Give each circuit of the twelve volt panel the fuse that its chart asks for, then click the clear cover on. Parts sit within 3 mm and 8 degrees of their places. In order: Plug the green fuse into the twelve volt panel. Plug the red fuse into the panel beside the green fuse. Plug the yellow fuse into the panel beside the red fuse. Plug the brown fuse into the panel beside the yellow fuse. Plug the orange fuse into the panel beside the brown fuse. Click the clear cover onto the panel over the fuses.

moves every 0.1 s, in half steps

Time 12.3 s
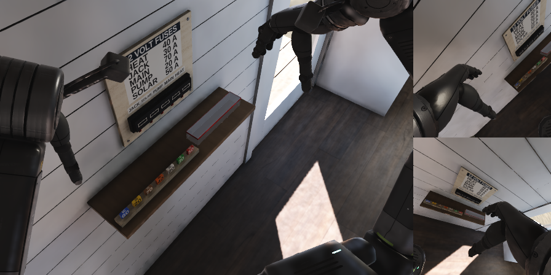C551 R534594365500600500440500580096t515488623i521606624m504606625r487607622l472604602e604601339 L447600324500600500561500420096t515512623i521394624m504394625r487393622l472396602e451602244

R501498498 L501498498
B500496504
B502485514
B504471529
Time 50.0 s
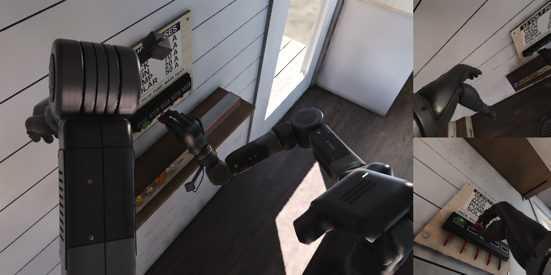C551 R472682413422490562507400494002t515539624i524556625m506556625r490543556l478542551e579690413 L457600325500600500579500439096t515512623i521394624m504394625r487393622l472396602e481601250

hold
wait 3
Rt507541474i495475487m499476485
R501496496
hold
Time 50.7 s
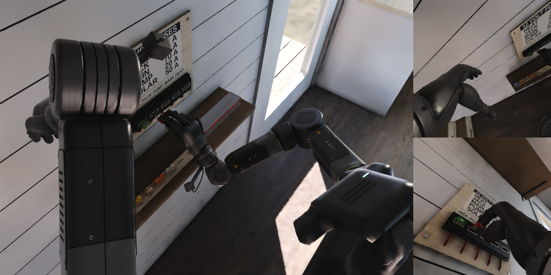C551 R472682413422490562507400494002t515539624i523556625m506556625r490543556l478542551e579690413 L457600325500600500579500439096t515512623i521394624m504394625r487393622l472396602e481601250

hold
R501498498
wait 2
R495498504503500500500
R489500509505502496500
R488500511
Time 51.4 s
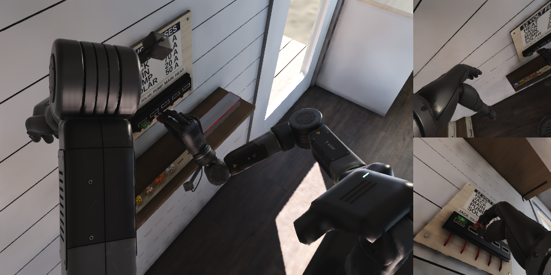C551 R471682414422490562506401492002t515539624i523557625m506556625r490543556l478542551e578690413 L457600325500600500579500439096t515512623i521394624m504394625r487393622l472396602e481601250

R490498508
R491496506
R491496506t506541475
R490498508
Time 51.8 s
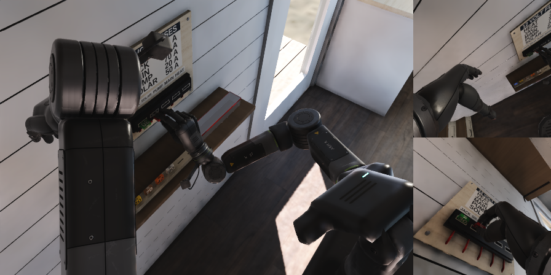C551 R469682415422490562506401492002t515539624i523556625m506556625r490543556l478542551e577690412 L457600325500600500579500439096t515512623i521394624m504394625r487393622l472396602e481601250

R488498511
R485498511
R484498513
R482500515500500500500
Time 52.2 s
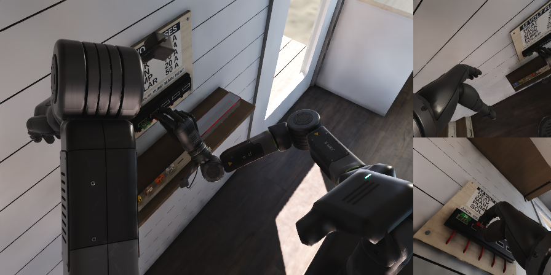C551 R468682416422490562506401491002t515539624i522556625m506556625r490543556l478542551e576691412 L458600325500600500579500439096t515512623i521394624m504394625r487393622l472396602e481601250

R480500518
R480500518t507543473i496476488m499478487
hold
hold
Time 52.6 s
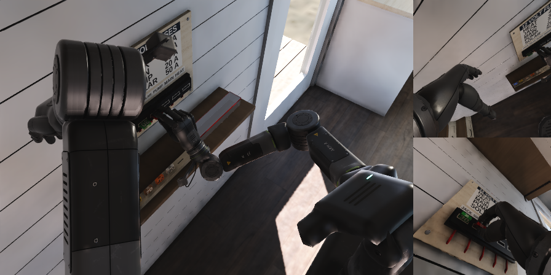C551 R467682417422490562506401491002t515539624i524556625m506556625r490543556l478542551e575691412 L458600325500600500579500439096t515512623i521394624m504394625r487393622l472396602e481601250

hold
R494500505t503524489i497487495m500488494e497492500
R501500498t499500500i499500500m500499500
R502500497t500499500i500501500m500501500
R503500495t500499500i500501500m499501500
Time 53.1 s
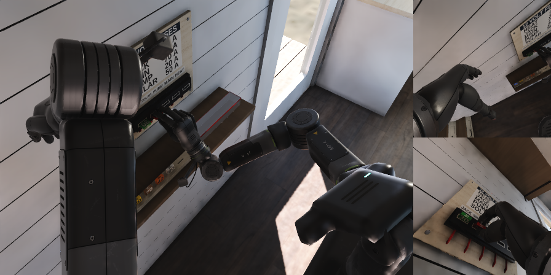C551 R467682417422490562506401492005t515538624i523558626m507557626r490543556l478542551e575690412 L457600325500600500579500439096t515512623i521394624m504394625r487393622l472396602e481601249

R512500486498500496500t500498499i500501499m499501499
R520498475495500494500i500502499m499502499
R521498466489500485500t500492500i500507499m500507499r500498504l500499503
R515498464482500477500i500507499m500507499r500499504
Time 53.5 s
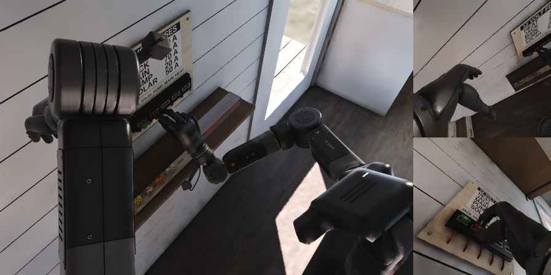C551 R470683414422496562501400495012t515535623i524562625m505561625r490543556l478541551e578690413 L457600325500600500579500439096t515512623i521394624m504394625r487393622l472396602e481601249

R508498461478500472500t500494501i500504500m501505500r500498507l501498506e511480508
R503500458476500471500m501500500l500499504
R497504456475500470500i500498501r500500504l500500503
R493504454475500470500r500500502l500500502
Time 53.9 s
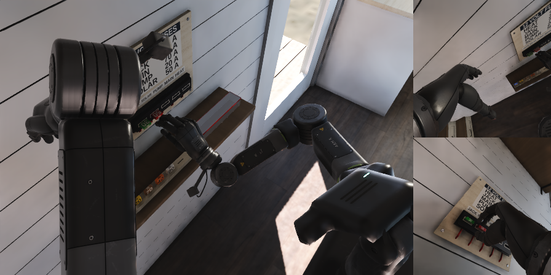C551 R470684406424521561482402511022t515529624i524566625m507565625r490541563l478540557e580686414 L457600325500600500579500439096t515512623i521394624m504394625r487393622l472396602e481601249

R490508451476500468500i500499500r500500502
R488510450476502468500e463482494
R482512449476502468500r500500502l501500501e452478491
R481514447473500469500r500499501
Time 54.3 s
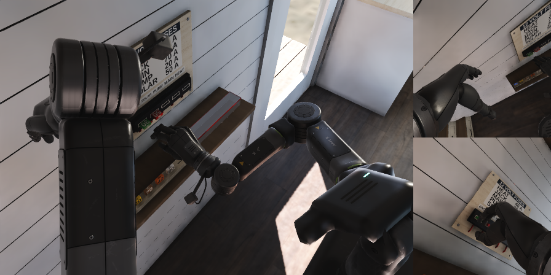C551 R469687398430544556464410526021t515529624i524565625m507565625r490541565l478540558e573683413 L457600325500600500579500439096t515512623i521394624m504394625r487393622l472396602e481601249

R478518448473500469500l500500501
R477518450475500470500
R476520451476500468500
R474522453476500468500e444486475
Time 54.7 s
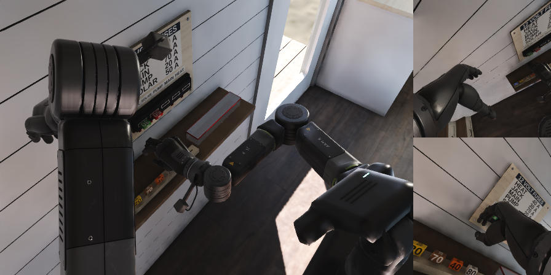C551 R464692386444569545445428542021t515529624i524565625m507565625r490540566l478540559e562682409 L457600325500600500579500439096t515512623i521394624m504394625r487393622l472396602e481601249

R473524454476500468500e445486474
R472526456475502470500e448490473
R474528460475502470500
R476530461475500470500
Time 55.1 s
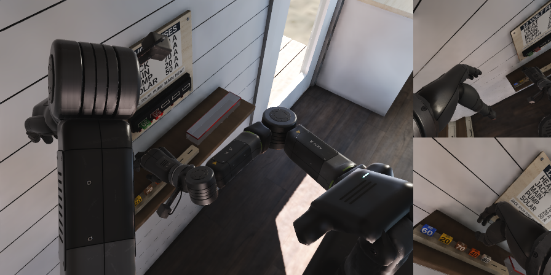C551 R459699377460586532432449553021t515529624i524565625m507565625r490540566l478540559e552680404 L457600325500600500579500439096t515512623i521394624m504394625r487393622l472396602e481601250

R476534464476500468500
R477536470475500470500
R480536473475500470500
R482536477475500470500
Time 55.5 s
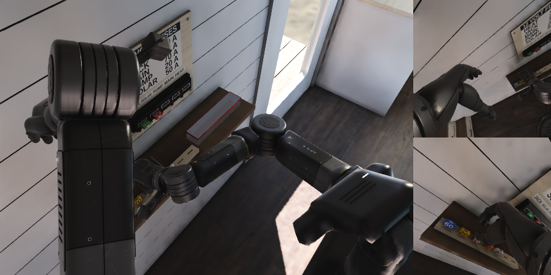C551 R455707370480597516424474559021t515529624i524565625m507565625r490540566l478540559e544681397 L457600325500600500579500439096t515512623i521394624m504394625r487393622l472396602e481601249

R485534482478500475500
R489534488483500479500e479502481
R495534494489500488500
R498530496
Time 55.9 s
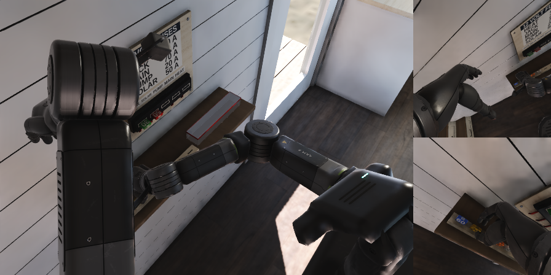C551 R452714367495600504421493561021t515529624i524565625m507565625r490540566l478540559e540682393 L457600325500600500579500439096t515512623i521394624m504394625r487393622l472396602e481601249

R501522498
hold
hold
hold
hold
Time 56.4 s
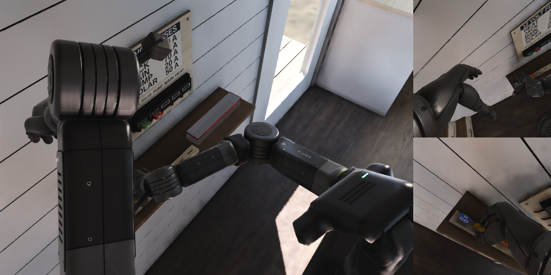C551 R452717367495600504421494561021t515529624i524565625m507565625r490540566l478540559e540684393 L457600325500600500579500439096t515512623i521394624m504394625r487393622l472396602e481601249

hold
hold
R503498502
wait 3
R503500500
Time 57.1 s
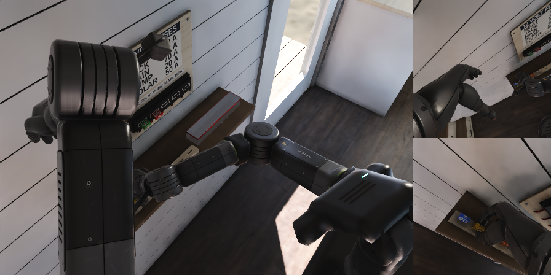C551 R452717367495600504421494561021t515529624i524565625m507565625r490540566l478540559e540684393 L457600325500600500579500439096t515512623i521394624m504394625r487393622l472396602e481601249

R503504500t500502500i500497500m500498500
Rt500505500i500495500m500496500
Rm500496500
Rt500504500i500495500m500496500
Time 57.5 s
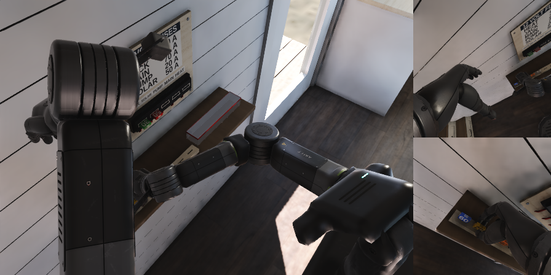C551 R452718367495600504421494561014t515532624i524561625m507562625r490540566l478540559e540684393 L457600325500600500579500439096t515512623i521394624m504394625r487393622l472396602e481601249

Rt500504500i500495500m500496500
Rt500504500i500495500m500496500
Rt500504500i500495500m500496500
Rt500499500i500499500m500495500
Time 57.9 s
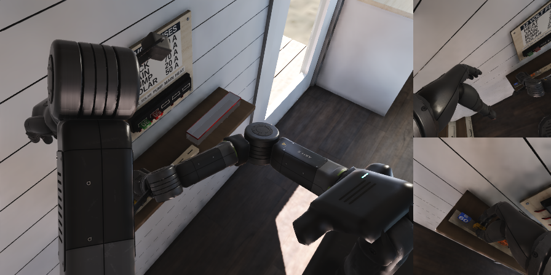C551 R452718367495600504421494561007t515535625i524557626m507557625r490540566l478540559e540684393 L457600325500600500579500439096t515512623i521394624m504394625r487393622l472396602e481601249

Rt501508497i499495498m499497498
Rt503526489i497487494m499490494r500501498l501500498
Rt506541477i495479490m498483489r500500497
Rt507544473i495477488m498480488l501501497
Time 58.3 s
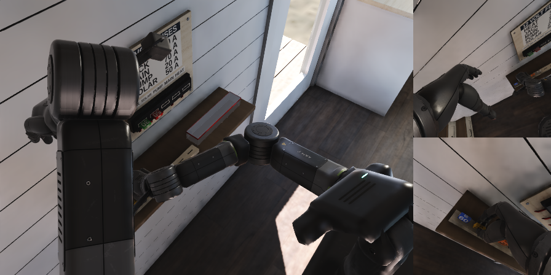C551 R452718367495600504421494562003t515538624i525555625m507556624r490540564l479540557e540684393 L457600325500600500579500439096t515512623i521394624m504394625r487393622l472396602e481601249

R502494497i494477488r500500497
R502480497502500501500t506542474r500500497l500500498
R504464498504500505500i494476488r500500497l500500498
R509454501511500515500r500500497l500500498
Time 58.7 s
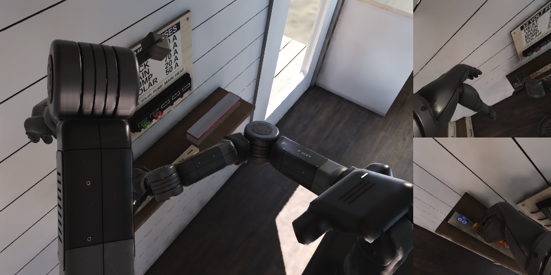C551 R452715367494600505422492562002t515538623i525555625m507556624r490540561l479540555e540683393 L457600325500600500579500439096t515512623i521394624m504394625r487393622l472396602e481601249

R514454508517500524500
R523454516524500529500t507542474m497479488r500501497l500501498
R528456522524500532500e534488531
R536456532526502533500
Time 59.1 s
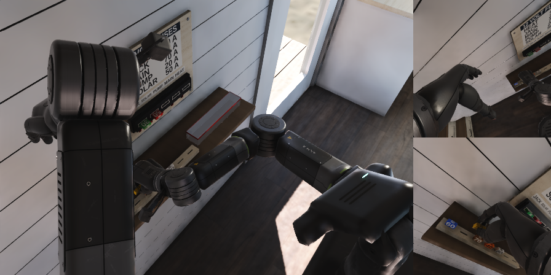C551 R456705371473594521426466558002t515538623i525555625m507556625r490541558l478541553e545681398 L457600325500600500579500439096t515512623i521394624m504394625r487393622l472396602e481601249

R538458539526500533500m498479487r499501499l500501498
R543460547526500533500
R546462552528500534500
R550464557526500533500r500501499e573502539
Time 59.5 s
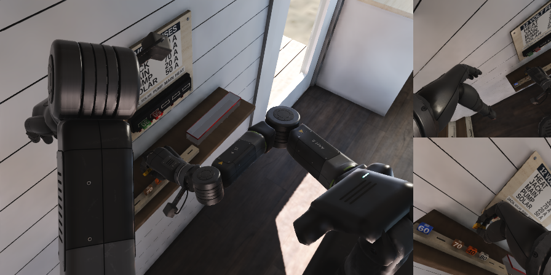C551 R463697381453580537437441550002t514538623i524555625m506556625r490542557l478542551e556681406 L457600325500600500579500439096t515512623i521394624m504394625r487393622l472396602e481601249

R551464560526500533500e578498538
R551466563526500533500e584502534
R550470564526500533500e584506530
R548474568526502533500e586514524
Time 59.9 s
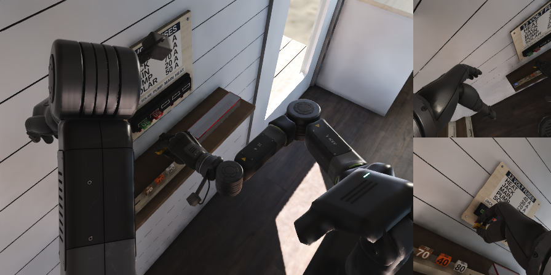C551 R473690394437560549453420538002t514538623i524555625m506556625r490542556l478542551e572681413 L457600325500600500579500439096t515512623i521394624m504394625r487393622l472396602e481601249

R543476567526502533500e582512519
R539476566528500534500e577512512
R537480565528500534500e570512508
R530482562528500534500e557516503
